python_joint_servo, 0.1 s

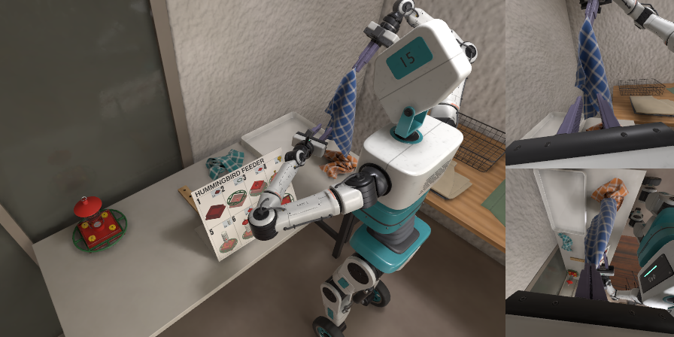R joints 153 50 -113 87 -30 87 -44, 406 -169 520, 15 59 -79, -99 9 -12, 2. L joints 63 66 -72 135 -65 11 -37, 387 0 311, 28 -96 -10, -96 -28 0, 35. Torso joints 400. Base. Camera -254 923 1120, 56 -46 -69, -64 -77 0
right.servo_j([2.667, 0.877, -1.979, 1.511, -0.523, 1.526, -0.768])
right.gripper.move(0.002)
left.servo_j([1.104, 1.147, -1.251, 2.358, -1.138, 0.191, -0.646])
left.gripper.move(0.035)
torso.move(0.400)
base.move(0.000, 0.000, 0.000)

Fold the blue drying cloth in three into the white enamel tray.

right.servo_j([2.668, 0.878, -1.979, 1.512, -0.523, 1.525, -0.768])
right.gripper.move(0.000)
base.move(0.000, 0.000, 0.001)
